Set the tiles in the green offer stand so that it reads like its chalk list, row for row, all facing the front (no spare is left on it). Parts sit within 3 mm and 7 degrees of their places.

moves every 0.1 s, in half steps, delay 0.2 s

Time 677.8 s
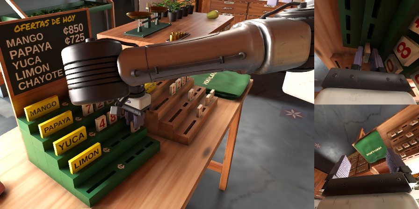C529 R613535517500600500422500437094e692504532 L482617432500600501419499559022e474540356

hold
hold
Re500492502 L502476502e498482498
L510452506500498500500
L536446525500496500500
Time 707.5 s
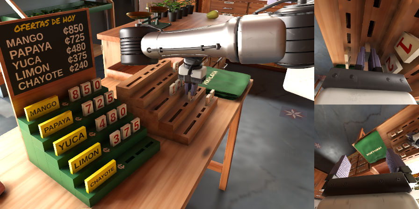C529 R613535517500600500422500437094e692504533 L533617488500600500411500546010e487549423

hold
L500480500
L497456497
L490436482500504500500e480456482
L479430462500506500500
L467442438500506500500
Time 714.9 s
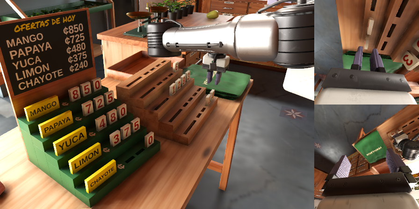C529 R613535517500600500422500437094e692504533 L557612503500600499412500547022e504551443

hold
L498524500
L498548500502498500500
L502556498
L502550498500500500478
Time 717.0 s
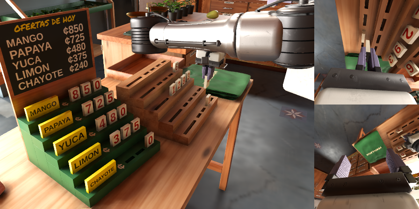C529 R613535517500600500422500437094e692504533 L545600489500600501414499551009e488542427

L436494416498506500500e453488408
L436494416e457486403
L434496419500504500500
L434500419
L436504418498504500500
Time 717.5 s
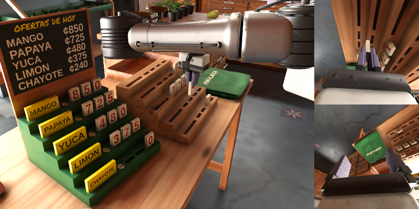C529 R613535517500600500422500437094e692504533 L527598466500600501416499555009e476538400

L436506418
L437506420500502500500
L434508419500502500500
L434508419
L435510420500502500500
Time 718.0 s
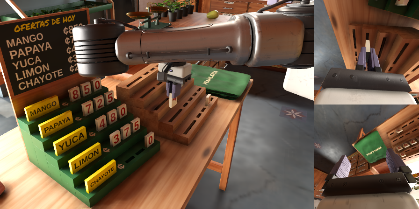C529 R613535517500600500422500437094e692504533 L509599444500600501418500557009e472537369

L435514420500504500500e520488399
L437522422e523486411
L443538431
L454556443
L471566463498502500500
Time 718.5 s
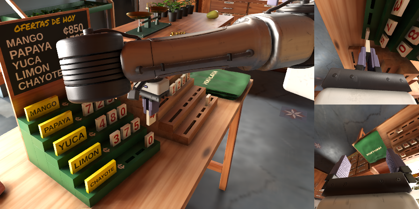C529 R613536517500600500422500437094e692504533 L492603422500600501419500559009e478535343

L488564482
L497548497
L500532500
L500516500
hold
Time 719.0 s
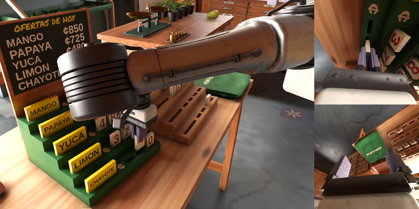C529 R613535517500600500422500437094e692504533 L487619415500600500420500560009e478538342

hold
hold
L500502500502500500500
L500508500504498499500
L500512500
L500512500
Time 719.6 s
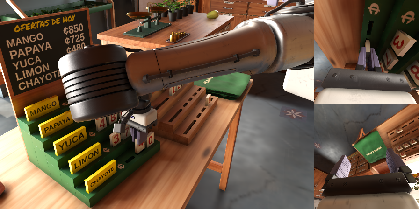C529 R613535517500600500422500437094e692504533 L486621415500600501420499559009e479539341

L500510502
L500510500
L500512500
L500512500
hold
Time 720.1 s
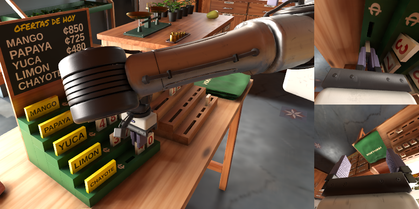C529 R613535517500600500422500437094e692504533 L486624415500600501419499559009e478540342

L500502500
hold
hold
L500500500500500500513
hold
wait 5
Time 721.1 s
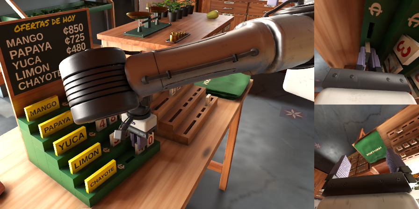C529 R613535517500600500422500437094e692504533 L486625415500600501419499559020e478540343

hold
hold
hold
hold
hold
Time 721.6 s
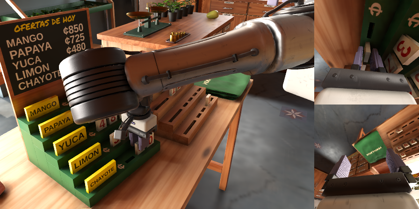C529 R613535517500600500422500437094e692504533 L486625415500600501419499559022e478540343

hold
hold
hold
hold
hold
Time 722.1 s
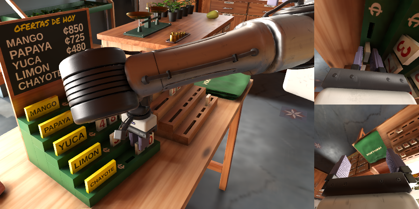C529 R613535517500600500422500437094e692504533 L486625415500600501419499559022e478540343

hold
L500476502
L504452507
L519438531500496500500
L538434557500494500500
